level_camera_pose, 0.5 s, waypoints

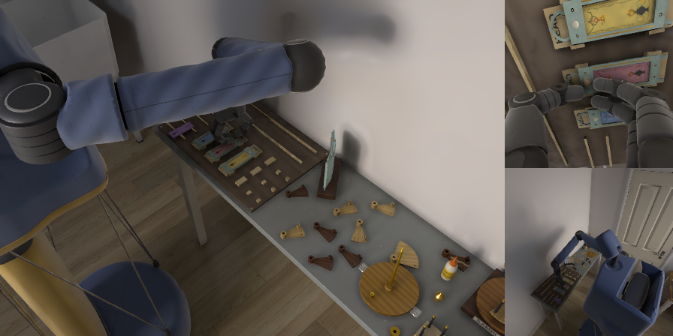R -134 1208 1208, 1 100 -1, -89 0 -46, 11, tips 0 -18 158, 15 16 160, -15 15 160. Base. Camera 2033, -4 75 66, 100 5 0
R467802552501600499411500454011t500500500i500500500m500500500 B500500500

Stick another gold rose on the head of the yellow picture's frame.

R467800551501600499411500454014t500499500i500502500m500503500
